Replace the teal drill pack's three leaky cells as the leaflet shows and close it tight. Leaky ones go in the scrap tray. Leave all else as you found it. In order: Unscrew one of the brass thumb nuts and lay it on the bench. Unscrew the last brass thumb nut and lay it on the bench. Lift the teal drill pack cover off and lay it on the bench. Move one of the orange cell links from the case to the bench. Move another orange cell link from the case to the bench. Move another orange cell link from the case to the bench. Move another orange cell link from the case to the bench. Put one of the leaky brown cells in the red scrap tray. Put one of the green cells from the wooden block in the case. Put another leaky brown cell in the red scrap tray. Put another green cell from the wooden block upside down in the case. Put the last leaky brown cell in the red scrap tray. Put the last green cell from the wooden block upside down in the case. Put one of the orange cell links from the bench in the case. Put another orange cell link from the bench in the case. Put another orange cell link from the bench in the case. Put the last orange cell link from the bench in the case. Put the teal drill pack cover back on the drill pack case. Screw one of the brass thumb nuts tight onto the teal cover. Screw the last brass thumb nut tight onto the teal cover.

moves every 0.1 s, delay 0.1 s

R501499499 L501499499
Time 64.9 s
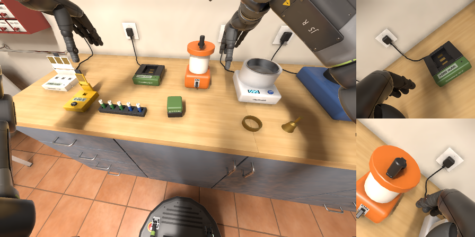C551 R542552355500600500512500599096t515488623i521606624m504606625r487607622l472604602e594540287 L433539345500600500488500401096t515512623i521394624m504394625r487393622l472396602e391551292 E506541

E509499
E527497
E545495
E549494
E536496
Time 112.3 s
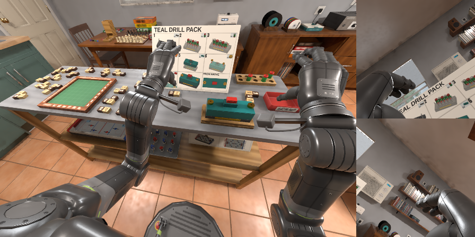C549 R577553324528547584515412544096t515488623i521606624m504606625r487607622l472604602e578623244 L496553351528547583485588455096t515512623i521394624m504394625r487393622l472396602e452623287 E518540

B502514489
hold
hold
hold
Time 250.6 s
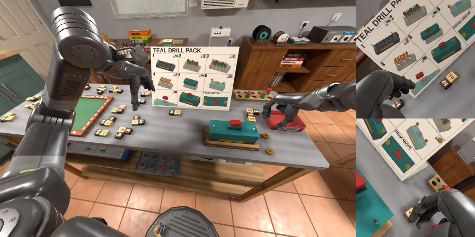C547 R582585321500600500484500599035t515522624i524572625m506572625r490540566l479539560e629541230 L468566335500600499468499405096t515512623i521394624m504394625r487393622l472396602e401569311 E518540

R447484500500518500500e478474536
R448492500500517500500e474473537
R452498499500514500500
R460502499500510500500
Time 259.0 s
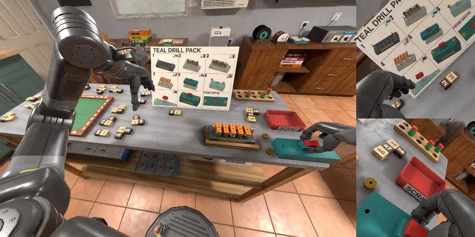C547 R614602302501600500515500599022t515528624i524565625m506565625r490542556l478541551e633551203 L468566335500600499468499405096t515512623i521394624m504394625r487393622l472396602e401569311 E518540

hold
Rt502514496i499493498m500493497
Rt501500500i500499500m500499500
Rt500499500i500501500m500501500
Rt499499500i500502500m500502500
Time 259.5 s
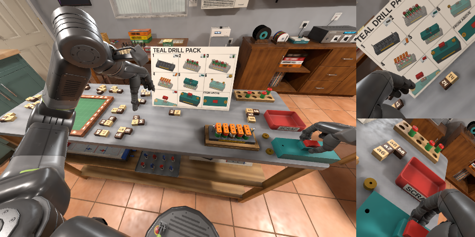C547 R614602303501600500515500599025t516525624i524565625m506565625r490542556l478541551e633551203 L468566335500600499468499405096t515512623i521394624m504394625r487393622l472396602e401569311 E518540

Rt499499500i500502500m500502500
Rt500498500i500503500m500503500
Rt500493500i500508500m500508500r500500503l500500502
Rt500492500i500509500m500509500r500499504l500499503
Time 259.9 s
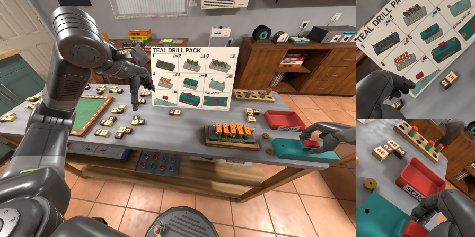C547 R614602303501600500515500599030t515524624i524569625m506569625r490542556l478541551e633551203 L468566335500600499468499405096t515512623i521394624m504394625r487393622l472396602e401569311 E518540

Ri500507500m500507500r500497504l501498506
Rr500499505
Rl500500503
Rr500500504l500500502
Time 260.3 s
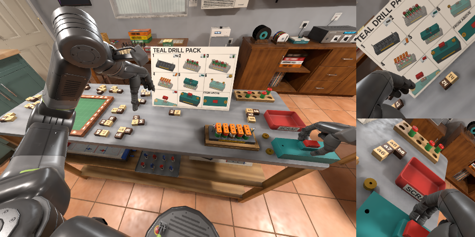C547 R614602303501600500515500599046t515516624i524577626m506577626r490540562l479539557e633551203 L468566335500600499468499405096t515512623i521394624m504394625r487393622l472396602e401569311 E518540

Rr500500502l500500502
Rr500500502
R500498499
Rr500500501
R500497499
R499496499
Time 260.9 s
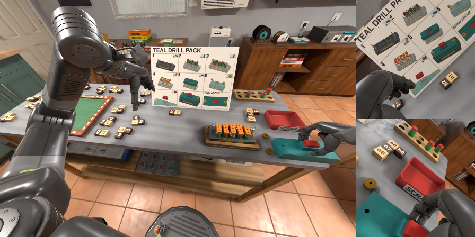C547 R614602302501600500515500599046t515516624i524577626m506577626r490541565l478540559e633551203 L468566335500600499468499405096t515512623i521394624m504394625r487393622l472396602e401569311 E518540

R499492499l501499500
R499486499
R499478500
R499471500
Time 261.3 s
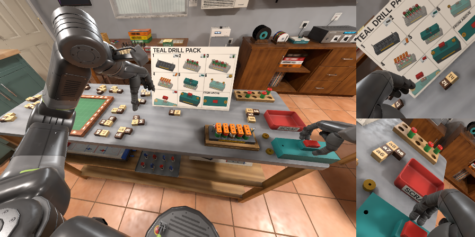C547 R614599302501600500515500599046t515516624i524577626m506577626r490540566l479539559e633551203 L468566335500600499468499405096t515512623i521394624m504394625r487393622l472396602e401569311 E518540

R496468500500503500500
R492464502500511500500
R483466505500520500500e498481520
R472467509500528500500e495472535
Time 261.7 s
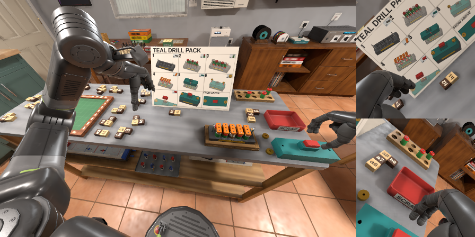C547 R613588303500600500520500598046t515516624i524577626m506577626r490540566l479539559e633548204 L468566335500600499468499405096t515512623i521394624m504394625r487393622l472396602e401569311 E518540

R463474512500533500500
R458479515500536500500
R457485515500538500500
R458489515500538500500e470465566
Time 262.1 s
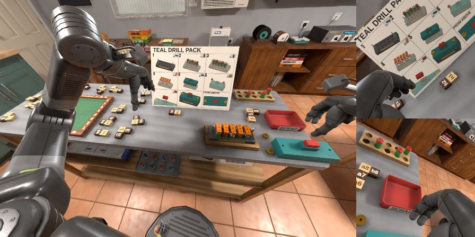C547 R599577308500600500562500579046t515516624i524577626m506577626r490540566l479539559e628534226 L468566335500600499468499405096t515512623i521394624m504394625r487393622l472396602e401569311 E518540

R459493514500538500500
R459495513500538500500e457469561
R459496513500539500500e448464555
R460497513500538500500e440458546
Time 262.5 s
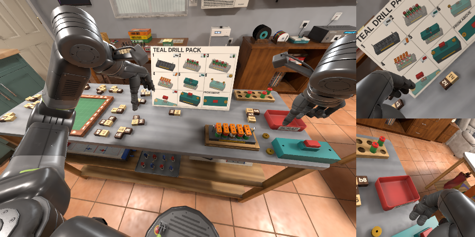C547 R586575313500600500589500546046t515516624i524577626m506577626r490540566l479539559e618525244 L468566335500600499468499405096t515512623i521394624m504394625r487393622l472396602e401568311 E518540

R460499513500538500500e434460540
R459500513500538500500e430467536
R458501514501538500500e432481535
R456502516501538500500e437498536
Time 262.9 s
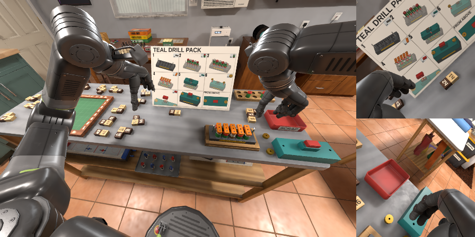C547 R569575319500600500600499491046t515516624i524577626m506577626r490540566l479539559e588509264 L468566335500600499468499405096t515512623i521394624m504394625r487393622l472396602e401568311 E518540

R457505515501535500500e447512535
R460507514500530500500e453518531
R467506511500523501500e466520524
R475505508500515501500e479521518
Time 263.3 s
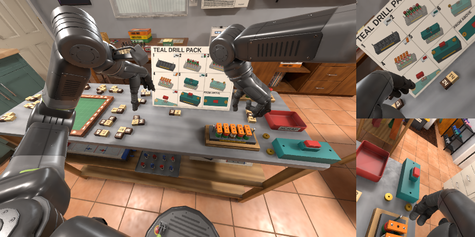C547 R555577324501600500588499453046t515516624i524577626m506577626r490540566l479539559e574512273 L468566335500600499468499405096t515512623i521394624m504394625r487393622l472396602e402568311 E518540

R485503504501509501500e491517512
hold
R499500499
R501499498500500500500
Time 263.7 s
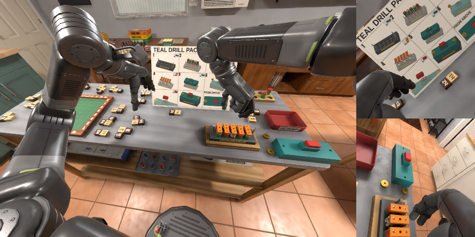C547 R547578327500600500580500440046t515516624i524577626m506577626r490540566l479539559e568518278 L469566334500600499468499405096t515512623i521394624m504394625r487393622l472396602e402568311 E518540

hold
hold
Li499500500m500507500r500502500
Li497500500m500533494r500520501l501508504
Li495500500m501555473r501552487l503537506
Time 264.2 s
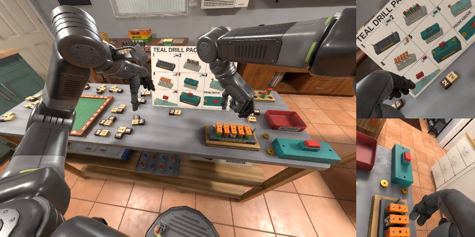C547 R547578327501600500580500440046t515516624i524577626m506577626r490540566l479539559e568518278 L469566334500600499468499405096t515512623i521394624m504399625r488395622l472396602e402568311 E518540

Li495500500m502550457r502562457l507561486
Lm502527461r502541447l506553460
Ll505526456
Lm500502493r501501488l501503474
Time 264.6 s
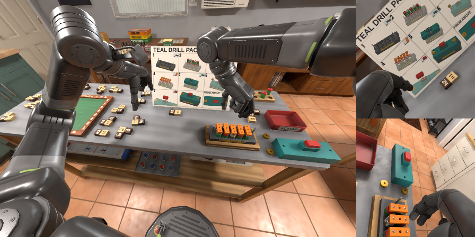C547 R547578327501600500580500440046t515516624i524577626m506577626r490540566l479539559e568518278 L468566334500600499468499405072t515512623i515395624m506455581r489460575l479461579e402568311 E518540

Lm500501495r500500498l500500492
Lr500500498l500500498
Lr500500498l500500498
Lm500500499r500500498
